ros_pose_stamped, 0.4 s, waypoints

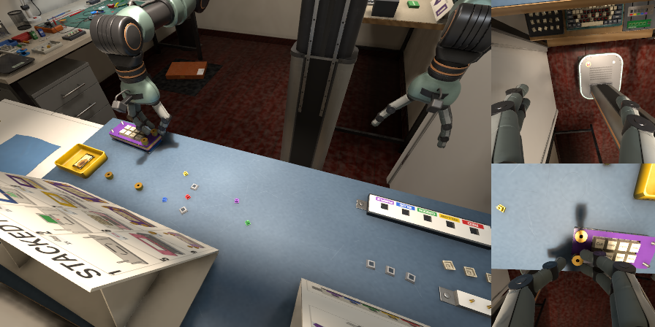R 374 -351 55, 0 0 -100, 9 -100 0, 20, tips 0 -19 146, 12 18 147, -12 18 146. L 173 263 62, -1 -1 -100, -13 -99 1, 126, tips 0 75 145, 12 -74 147, -12 -74 147. Base. Camera 749 74 471, -61 -27 -75, -37 93 -3
right_pose: {position: {x: 0.3744, y: -0.3507, z: 0.0548}, orientation: {x: 0.999, y: 0.047, z: 0.000, w: 0.000}}
right_gripper: {position: 0.0205}
right_thumb: {thumb_x: 0.0000, thumb_y: -0.0194, thumb_z: 0.1458}
right_index: {index_x: 0.0115, index_y: 0.0183, index_z: 0.1466}
right_middle: {middle_x: -0.0115, middle_y: 0.0182, middle_z: 0.1465}
left_pose: {position: {x: 0.1728, y: 0.2629, z: 0.0622}, orientation: {x: 0.998, y: -0.066, z: -0.003, w: 0.004}}
left_gripper: {position: 0.1261}
left_thumb: {thumb_x: 0.0000, thumb_y: 0.0751, thumb_z: 0.1454}
left_index: {index_x: 0.0115, index_y: -0.0741, index_z: 0.1465}
left_middle: {middle_x: -0.0115, middle_y: -0.0741, middle_z: 0.1465}
base: {forward: 0.0000, left: 0.0000, turn_left: 0.000}

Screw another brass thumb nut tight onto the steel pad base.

right_pose: {position: {x: 0.3718, y: -0.3528, z: 0.0544}, orientation: {x: 0.869, y: 0.495, z: 0.000, w: 0.001}}
right_gripper: {position: 0.0203}
right_thumb: {thumb_x: 0.0000, thumb_y: -0.0193, thumb_z: 0.1459}
right_index: {index_x: 0.0115, index_y: 0.0178, index_z: 0.1465}
right_middle: {middle_x: -0.0115, middle_y: 0.0181, middle_z: 0.1465}
left_pose: {position: {x: 0.1726, y: 0.2628, z: 0.0622}, orientation: {x: 0.998, y: -0.066, z: -0.003, w: 0.003}}
base: {forward: -0.0001, left: 0.0007, turn_left: 0.000}
